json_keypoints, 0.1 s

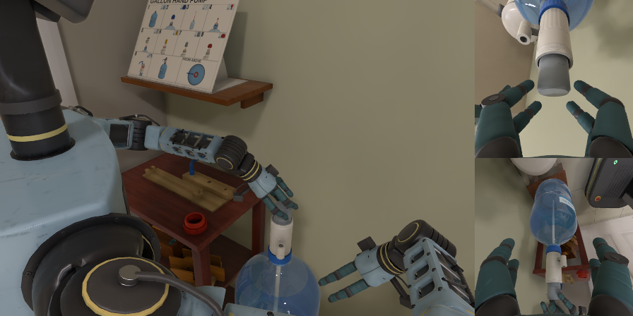R 545 -129 894, -2 54 -84, -100 -3 0, 112, tips 19 -66 131, 19 66 131, -19 66 131, -19 -66 131. L 548 95 959, 60 -32 -73, 48 88 0, 58, tips 18 37 131, 19 -37 131, -19 -27 130, -19 28 130. Base. Camera 79 -408 1453, 47 75 -46, 85 -53 -1
{"right": {"points": [547.6, -194.5, 995.0, 610.9, -127.1, 894.0, 479.3, -131.5, 894.6], "thumb": [18.6, -65.9, 131.2], "index": [18.6, 65.7, 131.2], "middle": [-18.6, 65.7, 131.2], "ring": [-18.6, -65.7, 131.2]}, "left": {"points": [475.9, 134.4, 1046.5, 566.5, 129.4, 958.9, 529.1, 61.4, 958.5], "thumb": [18.2, 37.1, 131.4], "index": [18.6, -36.6, 131.1], "middle": [-18.6, -27.3, 129.8], "ring": [-18.6, 28.1, 130.3]}, "base": [0.0, 0.0, 0.000]}

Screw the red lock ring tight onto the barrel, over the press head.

{"right": {"points": [547.5, -194.5, 995.2, 610.8, -127.1, 894.2, 479.1, -131.4, 894.8]}, "left": {"points": [475.8, 134.4, 1046.8, 565.9, 128.5, 959.2, 529.5, 62.2, 958.8], "thumb": [18.2, 36.0, 131.3], "index": [18.6, -35.7, 131.1], "middle": [-18.6, -34.7, 131.0], "ring": [-18.6, 35.4, 130.5]}}
